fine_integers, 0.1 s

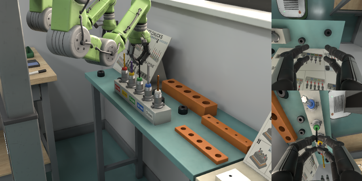R 427 59 210, 4 17 -98, -98 19 0, 1, tips 18 -8 147, 18 9 147, -18 6 146, -18 -6 146. L 442 423 187, 1 0 -100, 0 100 0, 42, tips 18 29 146, 18 -29 147, -18 -29 146, -18 29 146. Base. Camera -199 -1179 655, 41 83 -39, 89 -45 -1
42697,5914,21034,-19051,23165,1647,122,1832,-830,14674,1842,892,14684,-1842,600,14570,-1842,-587,14568,44156,42306,18718,-64,31328,-61,4194,1846,2918,14649,1842,-2876,14682,-1842,-2876,14612,-1842,2864,14628,0,0,0

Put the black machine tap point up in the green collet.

42736,5907,20569,-19043,23155,1659,0,1832,-49,14336,1842,-295,14164,-1842,-167,14217,-1842,199,14210,44164,42284,18722,-64,31330,-60,4175,1861,2955,14671,1842,-2869,14687,-1842,-2806,14607,-1842,2873,14621,9,16,3
